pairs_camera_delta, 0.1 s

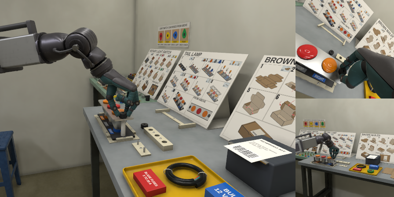R -75 40 673, -2 97 24, 95 -5 30, 15, tips 11 31 121, 24 60 122, 6 63 123, -8 29 69, -16 31 59. Base. Camera 282, 3 -97 -23

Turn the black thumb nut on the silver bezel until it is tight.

position x=-1 y=+0 z=+0 rotation rx=-0.4 ry=+11.7 rz=+2.7 grip=-15 thumb thumb_x=+8 thumb_y=+24 thumb_z=-10 index index_x=-2 index_y=-11 index_z=-4 middle middle_x=-1 middle_y=-13 middle_z=-6 ring ring_x=+0 ring_y=-1 ring_z=-3 little little_x=+0 little_y=+0 little_z=+0 | base forward=+0 left=+0 turn_left=+0.0
